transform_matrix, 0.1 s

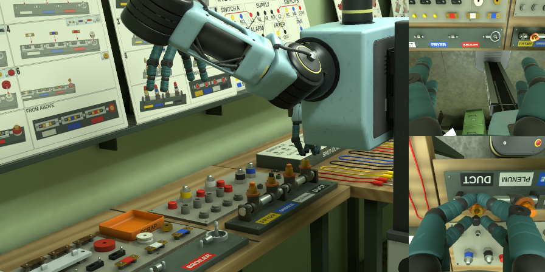R 344 -326 117, -9 0 -100, -1 100 0, 0, tips 19 -7 131, 19 7 130, -19 12 132, -19 -14 131. L 358 202 389, 0 0 -100, 0 -100 0, 112, tips 19 66 131, 19 -66 131, -19 -66 131, -19 66 131. Base. Camera -544 1279 597, 60 -77 -23, -79 -60 -5
right matrix: -0.996 -0.008 -0.091 0.344 -0.009 1.000 0.000 -0.326 0.091 0.001 -0.996 0.117; gripper: 0.000; thumb: 0.019 -0.007 0.131; index: 0.019 0.007 0.130; middle: -0.019 0.012 0.132; ring: -0.019 -0.014 0.131
left matrix: 1.000 0.002 -0.002 0.358 0.002 -1.000 -0.001 0.202 -0.002 0.001 -1.000 0.389; gripper: 0.112; thumb: 0.019 0.066 0.131; index: 0.019 -0.066 0.131; middle: -0.019 -0.066 0.131; ring: -0.019 0.066 0.131
base: 0.000 0.000 0.000

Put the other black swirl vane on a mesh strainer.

right matrix: -0.995 -0.008 -0.098 0.340 -0.008 1.000 0.002 -0.327 0.098 0.003 -0.995 0.113; thumb: 0.019 -0.005 0.130; index: 0.019 0.003 0.129; middle: -0.019 0.004 0.129; ring: -0.019 -0.008 0.129
left matrix: 1.000 0.002 -0.001 0.359 0.002 -1.000 -0.001 0.202 -0.001 0.001 -1.000 0.388
